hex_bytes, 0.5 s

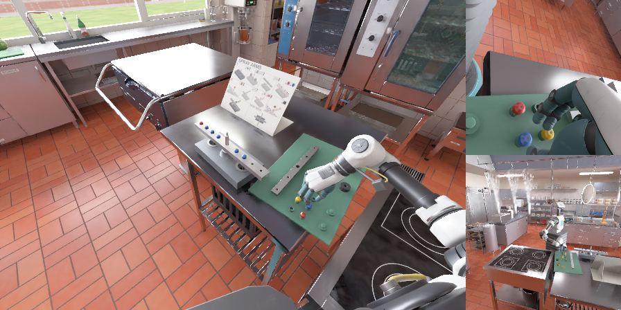R 268 557 365, 0 100 0, -99 0 -17, 25, tips 15 26 125, 24 67 125, 7 67 125, -10 40 66, -21 39 59. Base. Head -17 44. Camera 622, 0 69 72, 100 0 0

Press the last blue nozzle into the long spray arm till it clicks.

7FD80E9938188047E3D6C7FF84E8008007BF8008007BF800800800800800800800800800800800800
